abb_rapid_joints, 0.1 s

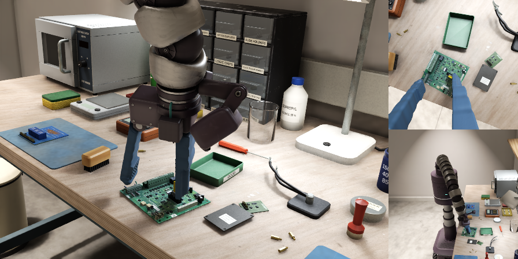R joints -17 30 -2 5 14 25 79, 637 303 38, -15 19 -97, 89 46 -4, 81. Torso joints 306. Camera 1060 -148 394, -61 70 -37, 74 67 5
MoveAbsJ [-16.8,30.2,-1.9,4.9,14.0,24.8,79.1], vmax, fine, tool0;
g_MoveTo 80.9;
Set_torso [305.9];

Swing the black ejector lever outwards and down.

MoveAbsJ [-16.8,30.6,-1.9,4.5,13.8,24.9,79.2], vmax, fine, tool0;
